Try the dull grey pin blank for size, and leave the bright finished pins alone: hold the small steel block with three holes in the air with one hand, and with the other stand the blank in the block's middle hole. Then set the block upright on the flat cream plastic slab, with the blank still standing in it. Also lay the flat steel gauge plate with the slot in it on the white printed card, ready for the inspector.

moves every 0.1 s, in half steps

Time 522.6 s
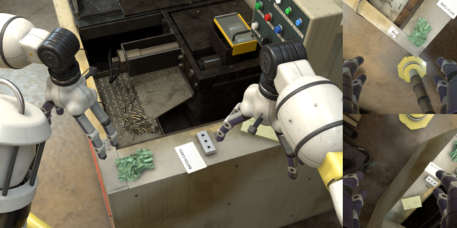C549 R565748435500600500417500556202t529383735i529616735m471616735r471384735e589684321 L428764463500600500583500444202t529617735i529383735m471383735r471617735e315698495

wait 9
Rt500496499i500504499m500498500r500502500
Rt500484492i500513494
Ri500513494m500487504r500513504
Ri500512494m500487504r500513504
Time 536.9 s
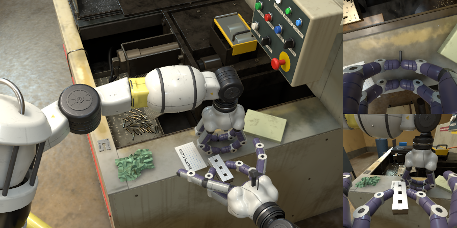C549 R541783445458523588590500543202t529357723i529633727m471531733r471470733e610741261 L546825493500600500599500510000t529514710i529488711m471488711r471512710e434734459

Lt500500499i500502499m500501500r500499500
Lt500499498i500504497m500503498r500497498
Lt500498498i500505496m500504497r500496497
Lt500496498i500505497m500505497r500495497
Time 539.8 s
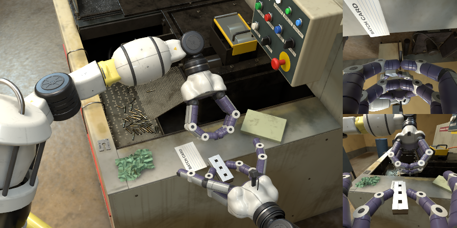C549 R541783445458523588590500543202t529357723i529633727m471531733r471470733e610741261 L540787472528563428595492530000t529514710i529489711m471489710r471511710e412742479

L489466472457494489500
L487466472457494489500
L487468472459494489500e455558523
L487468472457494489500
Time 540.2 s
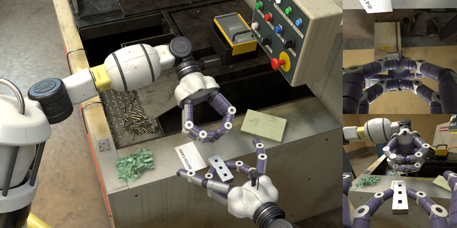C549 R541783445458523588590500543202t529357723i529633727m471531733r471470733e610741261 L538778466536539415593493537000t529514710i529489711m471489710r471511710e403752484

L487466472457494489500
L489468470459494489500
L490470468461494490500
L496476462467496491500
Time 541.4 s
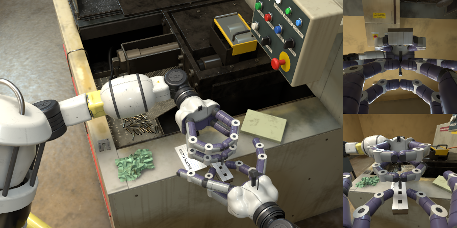C549 R541783445458523588590500543202t529357723i529633727m471531733r471470733e610741261 L542770443543503410590498543000t529514710i529489711m471489710r471511710e393777484

L501502498
hold
hold
hold
L498504501
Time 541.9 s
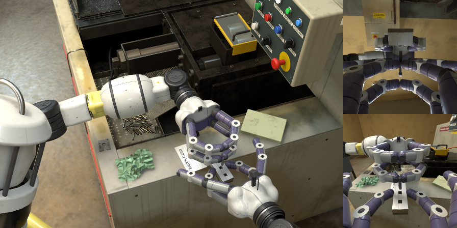C549 R541783445458523588590500543202t529357723i529633727m471531733r471470733e610741261 L542770443543503410590498543000t529514710i529489711m471489710r471511710e393777484

L498510501
L497514503
L497516503
L497516503
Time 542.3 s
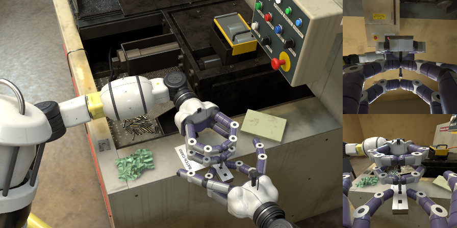C549 R541783445458523588590500543202t529357723i529633727m471531733r471470733e610741261 L542773444543503410590498543000t529514710i529489711m471489710r471511710e393778484

L498516501
L498514499
L500512500
L500510500
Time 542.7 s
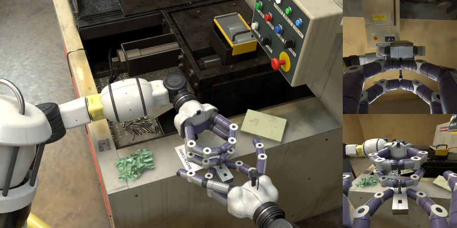C549 R541783445458523588590500543202t529357723i529633727m471531733r471470733e610741261 L541776444543503410590498543000t529514710i529489711m471489710r471511710e393780484

L500508500
hold
L500502500
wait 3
L500500500
L500504500
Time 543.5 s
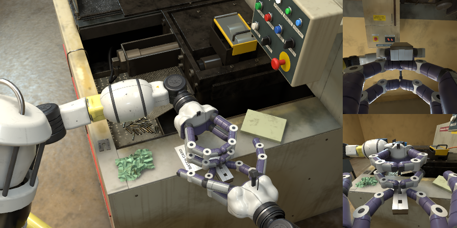C549 R541783445458523588590500543202t529357723i529633727m471531733r471470733e610741261 L541777444543503410590498543000t529514710i529489711m471489710r471511710e393780484

L500506500
L500508500
L500506500
L500504500
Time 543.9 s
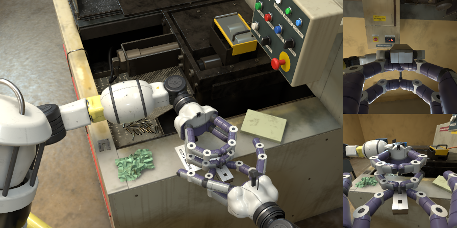C549 R541783445458523588590500543202t529357723i529633727m471531733r471470733e610741261 L541778444543503410590498543000t529514710i529489711m471489710r471511710e393781483

hold
hold
Lt500498499i500503499m500502499r500498499
Lt500500501i500501500m500501500r500499500
Lt500502500i500498500m500498500r500502500
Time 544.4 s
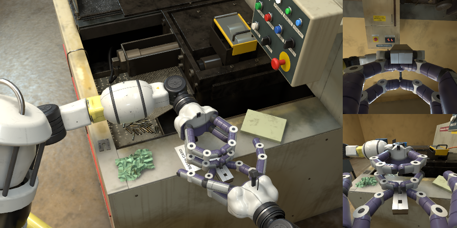C549 R541783445458523588590500543202t529357723i529633727m471531733r471470733e610741261 L541778444543503410590498543000t529514711i529489711m471489710r471511710e393781483

Lt500505500i500495500m500496500r500504500
Lt500510500i500487500m500489500r500511500
Li500484500m500488500r500512500
Li500486500
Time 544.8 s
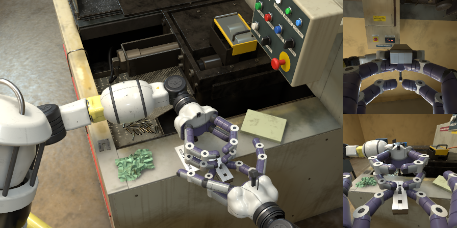C549 R541783445458523588590500543202t529357723i529633727m471531733r471470733e610741261 L541778444543503410590498543020t529523711i529478710m471479711r471521711e393781483

Li500490500
hold
Li500497500
Li500499501
Li500501501
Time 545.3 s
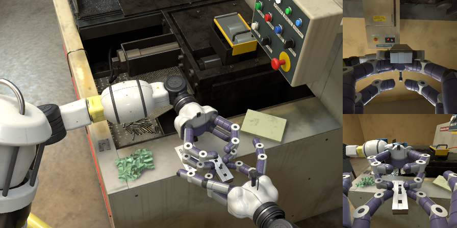C549 R541783445458523588590500543202t529357723i529633727m471531733r471470733e610741261 L541778444543503410590498543028t529525711i529471710m471475711r471525711e393781483

hold
Li500502501
Li500502501
L498500501t500512500i500489502m500487501r500513501
L497500505t500513501i500486502
L492496514i500486502
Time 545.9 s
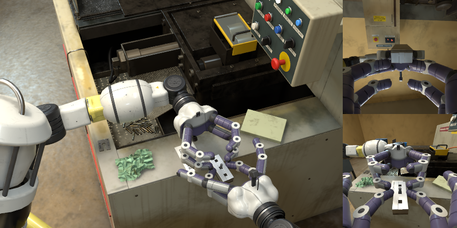C549 R541783445458523588590500543202t529357723i529633727m471531733r471470733e610741261 L541778445543503410590498543049t529536712i529462712m471464712r471536712e392781484

L489492526i500492500m500497500
L479488542i500499500
L471488556502500501500i500504499
R501500502 L458490565506500502500i500505500
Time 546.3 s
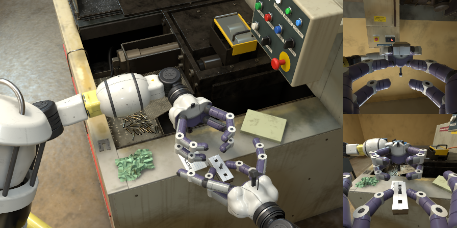C549 R541783445458523588590500543202t529357723i529633727m471531733r471470733e610741261 L537776452544504410590498544053t529538712i529459712m471463712r471538712e390779485

R506500508 L446496564511502505500
R516502519500502500500 L436504555519504507500i500502500
R529506532500504500500 L427512543527504509500
R543510547500506500500 L419520532534506513500e432442540
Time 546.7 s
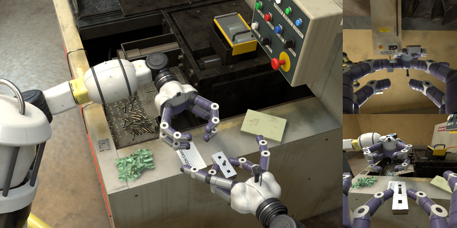C549 R545784449459523588591500542202t529357723i529633727m471531733r471470733e611742264 L524778464542516411590497543050t529538712i529462712m471463712r471538712e380772492

R555514558498508499500 L414522527536506514500
R563514566498510499500 L415520525538506514500
R564516571498512499500 L413524524538506514500
R563516568501512498500 L415520525538506514500
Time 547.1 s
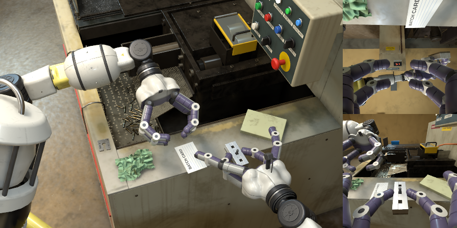C549 R557787463463525590593501538202t529357723i529633727m471531733r471470733e611745274 L506784469538542418592495540050t529538712i529462712m471463712r471538712e364761499

R564514569501512498500 L415522523537508516500
R564516569499512498500e499490558 L418522522537508516500
R566514571501514498500e498488564 L416524521537508516500
R564514571500514500500 L415522523538506514500
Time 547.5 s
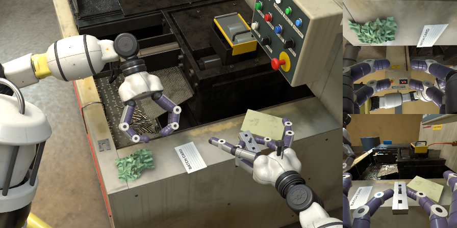C549 R572791480470525592595501531202t529357723i529633727m471531733r471470733e611748286 L485791475529568433594495535050t529538712i529462712m471463712r471538712e350751503

R564516569498514499500 L416522521536506514500
R564514569499512498500 L418522520535506516500
R564516571499512498500 L416524521537506516500
R560516570499514498500 L418524520537506516500e452452502
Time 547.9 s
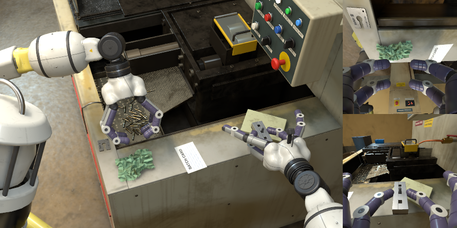C549 R585795495476526593597501525202t529357723i529633727m471531733r471470733e609752298 L468797480520586452595495531050t529538712i529462712m471463712r471538712e336742504

R554516570501514498500 L416524519537506516500
R540516567501512498500 L416526519535506516500
R527520561 L416526519535506516500
R514518557 L421528518533506515500
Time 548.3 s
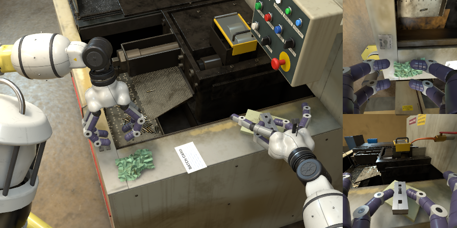C549 R593799508480527594598501521202t529357723i529633727m471531733r471470733e605757311 L449803486510596476596497528050t529538712i529462712m471463712r471538712e325735503

R500518548501506498500 L430536515529506514500
R494514538 L449542511522504512500
R493508525 L465546505514502510500e496498499
R497506512 L482540504507502506500
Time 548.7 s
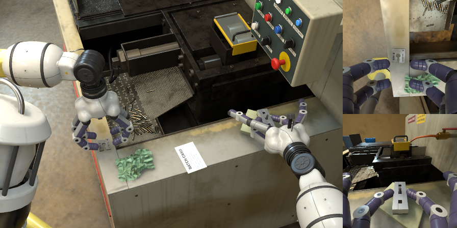C549 R592802515482527595598501519202t529357723i529633727m471531733r471470733e602760319 L439812488504599489597499526050t529538712i529462712m471463712r471538712e319734502

L494530500
R500498500 L498516499501500502500
L500506500
hold
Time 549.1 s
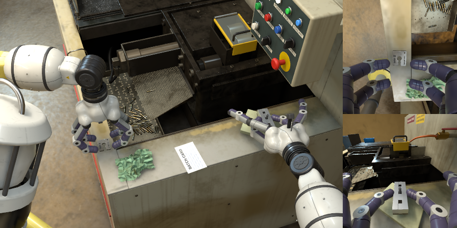C549 R592802516482527595598500518202t529357723i529633727m471531733r471470733e602759320 L439815488502599490597500525050t529538712i529462712m471463712r471538712e319735502

hold
R499500502 L500504500
R499506504 L501510498
R498512506498500499500 L501518498
R498516506 L501524498500498500500
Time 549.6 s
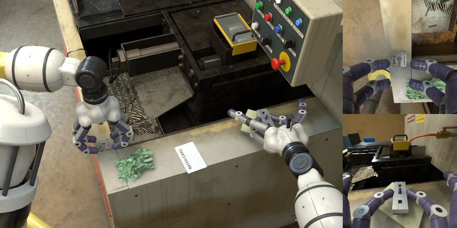C549 R592803516482527595598500518202t529357723i529633727m471531733r471470733e602760321 L439817488502599490597500525050t529538712i529462712m471463712r471538712e319735502

R499516504 L499528498
R499516502 L499528498
R500508500 L500522500
R500504500 L500514500
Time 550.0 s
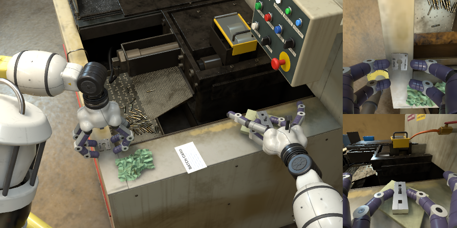C549 R592807517482527594598500518202t529357723i529633727m471531733r471470733e601762322 L439823488502599490597501526050t529538712i529462712m471463712r471538712e319738502

L500508500
L500506500
hold
hold
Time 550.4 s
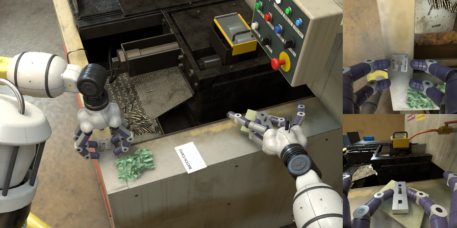C549 R592807517482527595598500518202t529357723i529633727m471531733r471470733e601763322 L439824488502599490597500526050t529538712i529463712m471463712r471538712e319739502

Rt500517508i500469507m500537504r500463504 Lt500493499i500506499m500506499r500494499
Rt500531511i500474507m500590496r500410496 Lt500487499i500512499m500512499r500488499
Rt500521509i500492505m500599492r500400492 Lt500489499
Rm500551494r500448494 Lt500498499i500501499m500505499r500494499
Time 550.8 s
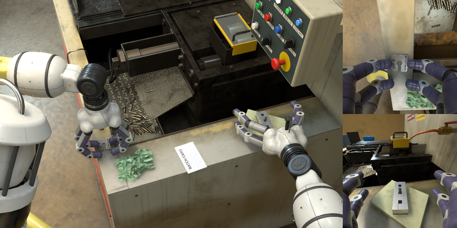C549 R592807517482527595598500518202t529383734i529614734m471622731r471378731e601762322 L439824488502600490597500526035t529529712i529469712m471474711r471527711e319739502

Rt500502502m500507500r500492500 Lt500503498i500503498m500500499r500500499
Rt500500501m500491504r500509504 Lt500501497i500506496m500502498r500498498
Rt500499500r500506503 Li500506498
Rt500499499 Lt500497499i500506499m500504499r500496499
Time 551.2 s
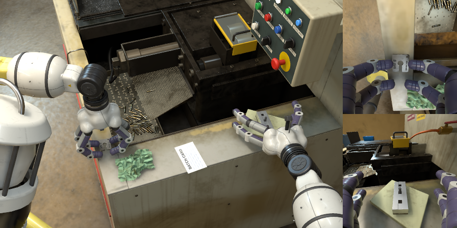C549 R592807517482527595598500518202t529383735i529617735m471618734r471382734e601762322 L439824488502599490597500526036t529532710i529471710m471475709r471525709e319739502

Lt500496499
Rr500501500 Lt500495499
hold
Lt500496498
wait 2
R501496496 L500498500
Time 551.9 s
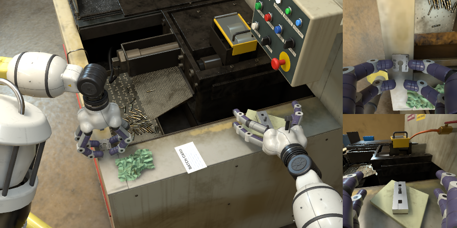C549 R592807517482527595598500518202t529383734i529617735m471618734r471383734e601762322 L439824488502600490597500526035t529532711i529471711m471478708r471523708e319739502

R500490492 L500494500
R503480482 L500488500
R505470472 L500480500
R509460459500498500500 L500468500
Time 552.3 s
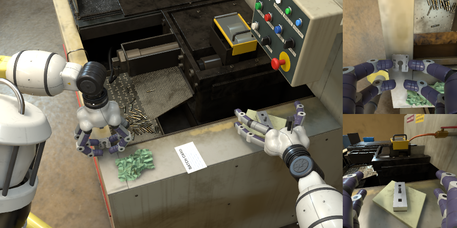C549 R593802513483527595598500518202t529383734i529617735m471618734r471383734e603759318 L439821488503599490597500526035t529531711i529471711m471478708r471523708e319738502

R509458449 L502458499
R515456436500490500500 L513454497e512476501
R518458430499482502500 L531458494e534474503
R525466428499472502500 L556470490e559482505
